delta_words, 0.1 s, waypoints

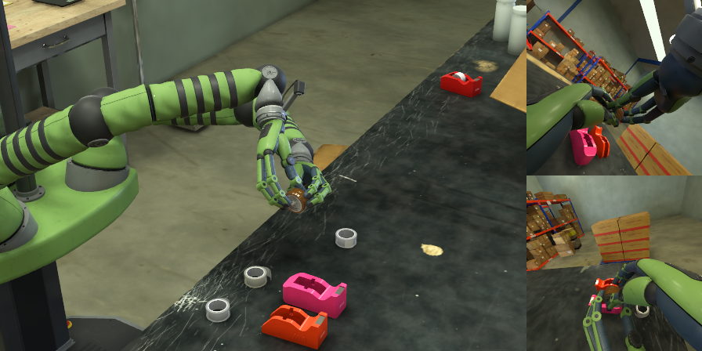R 56 795 1389, 53 74 -42, -61 0 -79, 42, tips 17 46 145, 23 104 144, 6 102 144. L 12 822 1395, -54 10 -84, -77 34 54, 39, tips 17 -62 142, 24 -116 142, 5 -115 144. Camera 986, -1 48 88, 100 3 0

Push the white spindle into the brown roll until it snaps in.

R left 5 down 1 near 7 tipaway 0 close 1t500502500i500500500m500499500 L right 0 tipaway 0 close 15t505474489i499515503m501513501
